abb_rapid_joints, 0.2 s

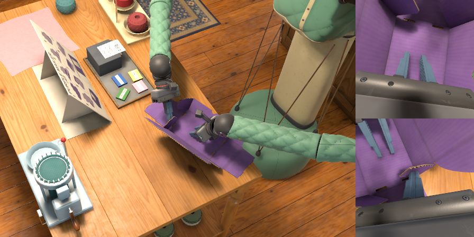R joints 46 36 -63 100 71 -53 -46, 781 -15 57, 21 64 -74, 96 0 28, 0. L joints 61 46 -88 104 80 -42 -25, 722 81 18, 13 -59 -80, -98 -21 -1, 23. Torso joints 763. Base. Camera 1530 853 1641, -39 -43 -81, -79 60 6
T_ROB_R: MoveAbsJ [46.1,36.3,-63.0,99.7,70.6,-52.9,-46.5], vmax, fine, tool0;
T_ROB_R: g_MoveTo 0.0;
T_ROB_L: MoveAbsJ [61.2,46.1,-88.4,104.4,79.7,-41.8,-24.9], vmax, fine, tool0;
T_ROB_L: g_MoveTo 23.3;
Set_torso [763.1];
Set_base [0.0,0.0,0.0];

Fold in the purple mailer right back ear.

T_ROB_R: MoveAbsJ [49.4,39.0,-65.6,101.0,71.0,-62.1,-46.9], vmax, fine, tool0;
T_ROB_L: MoveAbsJ [60.9,45.6,-88.9,103.9,79.6,-42.0,-25.0], vmax, fine, tool0;
T_ROB_L: g_MoveTo 23.7;
Set_torso [762.2];
Set_base [0.0,0.1,0.1];
